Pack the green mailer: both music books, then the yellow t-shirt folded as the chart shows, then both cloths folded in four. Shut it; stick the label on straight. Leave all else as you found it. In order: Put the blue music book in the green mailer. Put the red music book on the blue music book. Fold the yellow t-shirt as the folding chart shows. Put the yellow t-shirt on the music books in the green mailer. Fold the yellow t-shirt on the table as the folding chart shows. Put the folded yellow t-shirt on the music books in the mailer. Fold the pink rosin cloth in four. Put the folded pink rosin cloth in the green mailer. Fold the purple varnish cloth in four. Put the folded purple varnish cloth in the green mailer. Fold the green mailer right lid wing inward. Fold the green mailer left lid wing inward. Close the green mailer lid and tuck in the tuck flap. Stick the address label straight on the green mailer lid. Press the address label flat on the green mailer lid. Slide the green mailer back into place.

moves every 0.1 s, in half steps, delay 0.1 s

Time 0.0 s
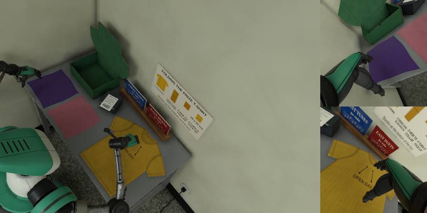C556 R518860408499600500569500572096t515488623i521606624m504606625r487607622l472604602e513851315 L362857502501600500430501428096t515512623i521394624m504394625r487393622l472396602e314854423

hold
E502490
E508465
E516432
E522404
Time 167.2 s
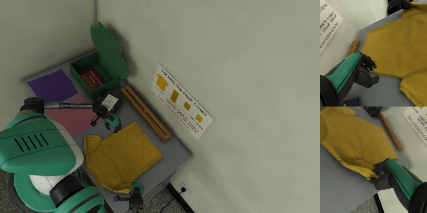C556 R533883344500600500510500599000t515545622i520558625m504555624r487553622l473555609e527797245 L504870438499600500405500530026t514474624i521433625m504433626r487433622l473431610e396824435

L599496516501514498500
L591496514501512498500t501501500i500498500r500498500
L578496513501510498500
L563496512501508498500t500502500m500499500l500499500
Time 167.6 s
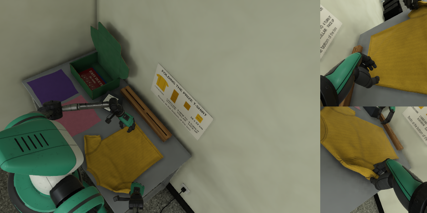C556 R533883344500600500510500599000t515545622i520558625m504555624r487553622l473555609e527797245 L520870440499600500408500538028t515474624i521431625m504432626r487431622l473429610e418824434

L548498509501506498500
L532498506501504498500
hold
L503500503
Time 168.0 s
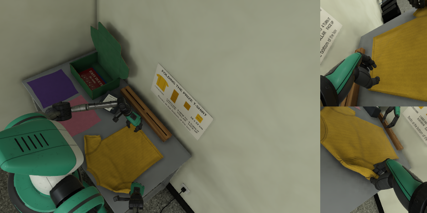C556 R533883344500600500510500599000t515545622i520558625m504555624r487553622l473555609e527797245 L528869442500600500409500541030t515476624i521431625m504431626r487431622l473429610e426823432

hold
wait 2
B500500498
R499498504500498500500 B501500496
R498498506 B501500494
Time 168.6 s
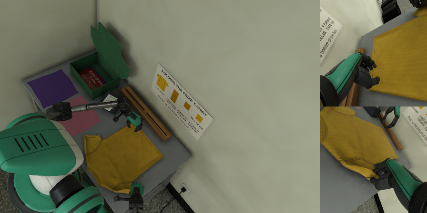C556 R533883344500600500511500599000t515545622i520558625m504555624r487553622l473555609e526797244 L528869441500600500409500542030t515476624i521431625m504431626r487431622l473429610e427823433

R498500509500498500500 B501501493
R497502510500496500500 B501501491
R494500513500494500500 B502501488
R494498513500494500500 B503500486
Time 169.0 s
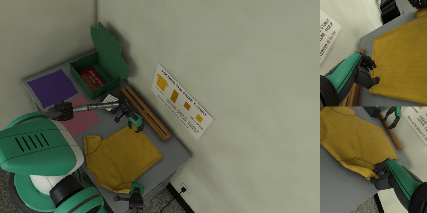C556 R533883344500600500510500599000t515545622i520558625m504555624r487553622l473555609e524800244 L531869440500600500410500544030t515476624i521431625m504431626r487431622l473429610e430823433

R496500515500494500500 B503501485
R495500516500494500500 B503501485
R494500518500494500500 B502501483
R493498520500494500500 B503501482
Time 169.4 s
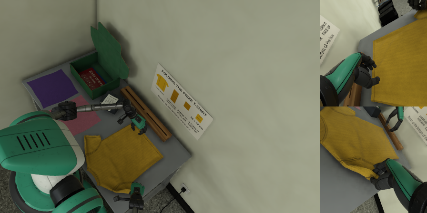C556 R533883344500600500510500599000t515545622i520558625m504555624r487553622l473555609e521803243 L536869437500600500412500547030t515476624i521431625m504431626r487431622l473429610e435823435

R492500519500492500500 B503501482
R493500520500492500500 B503501482
R495500518500494500500 B503501482
R493498517500494500500 B503501483
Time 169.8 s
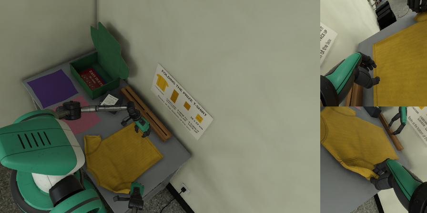C556 R533883344500600500510500599000t515545622i520558625m504555624r487553622l473555609e517808242 L542869432500600500415500552030t515476624i521431625m504431626r487431622l473429610e441823436

R494498517500494500500 B503501483
R494500517500494500500 B502501484
R493500515500494500500 B503501485
R496498514500494500500 B502500487
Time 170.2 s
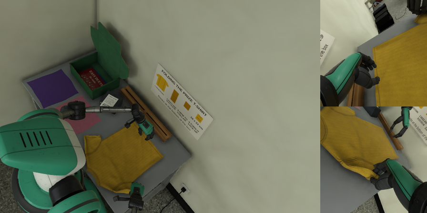C556 R533883344500600500511500599000t515545622i520558625m504555624r487553622l473555609e514811242 L547869428500600500417500556030t515476624i521431625m504431626r487431622l473429610e446823436

R497498512500494500500 B502500488
R497500510 B501500490
R496500507500498500500 B502501492
R497500505500498500500 B501501494
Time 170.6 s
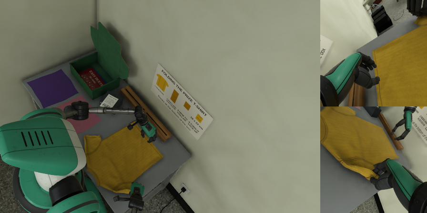C556 R533883344500600500511500599000t515545622i520558625m504555624r487553622l473555609e512813241 L551869425500600500419500559030t515476624i521431625m504431626r487431622l473429610e450823436

R500498504 B501500496
hold
hold
hold
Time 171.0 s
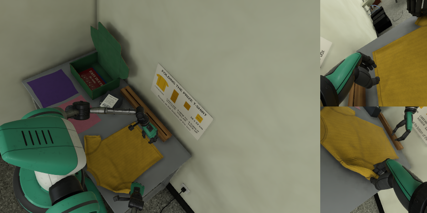C556 R533883344500600500511500599000t515545622i520558625m504555624r487553622l473555609e512813241 L552869424500600500420500559030t515476624i521431625m504431626r487431622l473429610e451823437

hold
hold
hold
hold
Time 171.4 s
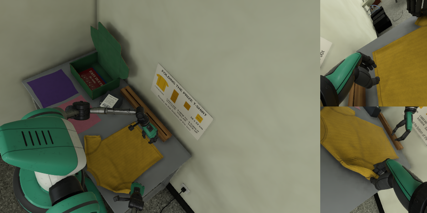C556 R533883344500600500511500599000t515545622i520558625m504555624r487553622l473555609e512813241 L552869424500600500420500559030t515476624i521431625m504431626r487431622l473429610e451823437

hold
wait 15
Re501504498 Le501506503
hold
Re504506497 Le500510504
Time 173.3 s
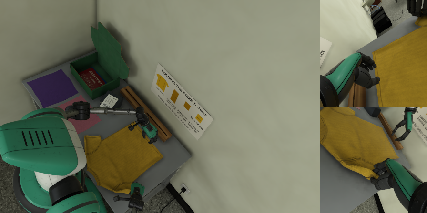C556 R533883344500600500511500599000t515545622i520558625m504555624r487553622l473555609e512814241 L552870424500600500420500559030t515476624i521431625m504431626r487431622l473429610e451824437

hold
Re504506497 Le500510504
hold
hold
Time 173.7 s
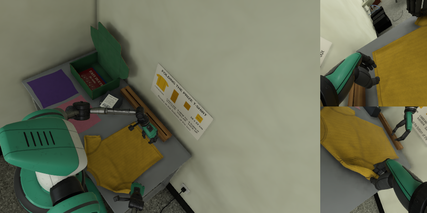C556 R533883344500600500511500599000t515545622i520558625m504555624r487553622l473555609e513814241 L552869424500600500420500559030t515476624i521431625m504431626r487431622l473429610e451825438

hold
hold
hold
hold
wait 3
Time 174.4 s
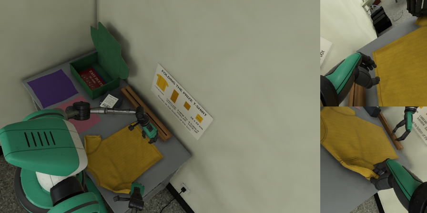C556 R533883344500600500511500599000t515545622i520558625m504555624r487553622l473555609e513814241 L552869424500600500420500559030t515476624i521431625m504431626r487431622l473429610e451825438

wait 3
L511500488t500499500
L525502475498498499500t500500501m500501500r500501500l500501500
L538504459497498496500t501496500i500502500m500502500
L544506451497496496500t500498500
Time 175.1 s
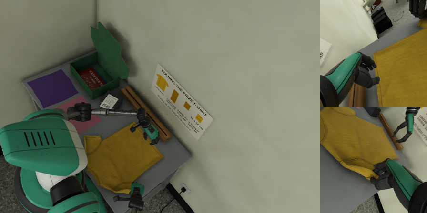C556 R533883344500600500511500599000t515545622i520558625m504555624r487553622l473555609e513814241 L556870420501600499419501559029t515475625i521431625m504432626r487431622l473429610e454825435

L551506443497496496500t500496499m500502499l500501500
L552506444497496496500t499500500i500499500m500501500r500501500l500501500
L550508448t500501500i500501500
L542510454499498497500i499500500r500501500l500501500
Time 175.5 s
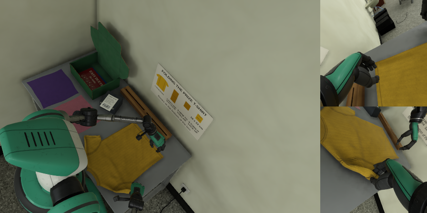C556 R533883344500600500511500599000t515545622i520558625m504555624r487553622l473555609e513814241 L567872408503600497418504557025t515473624i521432625m504433625r487432622l473430610e464824427

L533510463t501496499i500503499m500501499
L524514476t500499500i500501500m500501500
L518520483503500499500
L514526487504500502500
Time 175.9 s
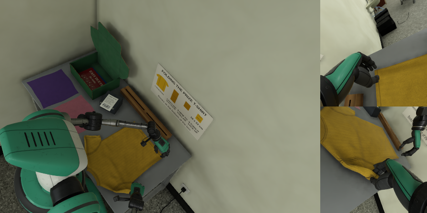C556 R533883344500600500511500599000t515545622i520558625m504555624r487553622l473555609e513814241 L573875402503600498417504556023t515472624i521434625m504434625r487433622l473431610e469823421

L513530489503500504500
L512530490503500504500m500499500
L509526491503500504500
L506520494
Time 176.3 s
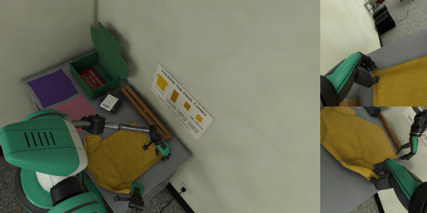C556 R533883344500600500511500599000t515545622i520558625m504555624r487553622l473555609e513814241 L575881400500600499417501556024t515472624i521434625m504434626r487433622l473431610e474821415

L501510498502498501500
hold
hold
hold
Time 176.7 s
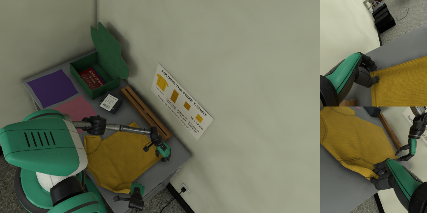C556 R533883344500600500511500599000t515545622i520558625m504555624r487553622l473555609e513814241 L576882400500600500417500556024t515472624i521434625m504433626r487433622l473431610e475821415

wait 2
L500502500
L500504500
hold
L500502500
